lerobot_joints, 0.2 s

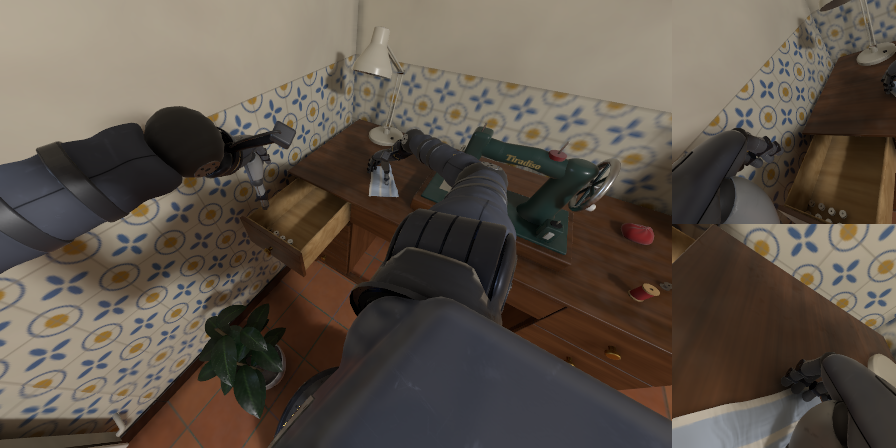R joints -16 71 16 53 95 -44 -32, 383 -769 776, 1 0 -100, 95 -31 1, 81, tips 15 -1 126, 21 96 126, 4 95 126, -13 93 123, -29 96 107. L joints 101 -9 -87 89 62 -59 65, 431 -282 1048, 6 -22 -97, -68 70 -20, 96, tips 15 12 123, 21 -106 124, 4 -106 125, -13 -107 122, -28 -104 102. Torso joints 640. Camera 94 -63 1348, 37 -53 -76, -82 -58 0
{"right_j1.pos": -16.2, "right_j2.pos": 71.2, "right_j3.pos": 15.6, "right_j4.pos": 53.2, "right_j5.pos": 95.4, "right_j6.pos": -44.5, "right_j7.pos": -31.9, "right_grip.pos": 85, "right_thumb_x.pos": 14.8, "right_thumb_y.pos": -1.2, "right_thumb_z.pos": 125.7, "right_index_x.pos": 21.2, "right_index_y.pos": 95.6, "right_index_z.pos": 126.2, "right_middle_x.pos": 4.0, "right_middle_y.pos": 94.7, "right_middle_z.pos": 126.0, "right_ring_x.pos": -12.5, "right_ring_y.pos": 92.8, "right_ring_z.pos": 123.3, "right_little_x.pos": -29.4, "right_little_y.pos": 95.9, "right_little_z.pos": 106.7, "left_j1.pos": 100.9, "left_j2.pos": -9.0, "left_j3.pos": -86.8, "left_j4.pos": 89.0, "left_j5.pos": 62.0, "left_j6.pos": -59.4, "left_j7.pos": 64.6, "left_grip.pos": 100, "left_thumb_x.pos": 15.1, "left_thumb_y.pos": 12.0, "left_thumb_z.pos": 123.1, "left_index_x.pos": 21.1, "left_index_y.pos": -105.7, "left_index_z.pos": 124.2, "left_middle_x.pos": 4.0, "left_middle_y.pos": -106.3, "left_middle_z.pos": 125.3, "left_ring_x.pos": -12.5, "left_ring_y.pos": -106.8, "left_ring_z.pos": 121.6, "left_little_x.pos": -28.2, "left_little_y.pos": -104.4, "left_little_z.pos": 102.2, "t1.pos": 640.2}

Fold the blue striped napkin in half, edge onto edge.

{"right_j1.pos": -15.3, "right_j2.pos": 71.4, "right_j3.pos": 14.2, "right_j4.pos": 52.9, "right_j5.pos": 95.1, "right_j6.pos": -44.7, "right_j7.pos": -31.5, "right_grip.pos": 100, "right_thumb_x.pos": 14.8, "right_thumb_y.pos": -12.3, "right_thumb_z.pos": 122.6, "right_index_x.pos": 21.3, "right_index_y.pos": 98.8, "right_index_z.pos": 125.4, "right_middle_x.pos": 4.0, "right_middle_y.pos": 105.0, "right_middle_z.pos": 124.0, "right_ring_x.pos": -12.5, "right_ring_y.pos": 99.5, "right_ring_z.pos": 121.8, "right_little_x.pos": -28.4, "right_little_y.pos": 98.9, "right_little_z.pos": 105.5, "left_j1.pos": 100.9, "left_j2.pos": -9.1, "left_j3.pos": -86.8, "left_j4.pos": 88.8, "left_j5.pos": 62.1, "left_j6.pos": -59.4, "left_j7.pos": 64.5, "left_grip.pos": 100, "left_thumb_x.pos": 15.1, "left_thumb_y.pos": 12.0, "left_thumb_z.pos": 123.1, "left_index_x.pos": 21.1, "left_index_y.pos": -105.7, "left_index_z.pos": 124.2, "left_middle_x.pos": 4.0, "left_middle_y.pos": -106.3, "left_middle_z.pos": 125.3, "left_ring_x.pos": -12.5, "left_ring_y.pos": -106.8, "left_ring_z.pos": 121.6, "left_little_x.pos": -28.2, "left_little_y.pos": -104.4, "left_little_z.pos": 102.2, "t1.pos": 640.0}
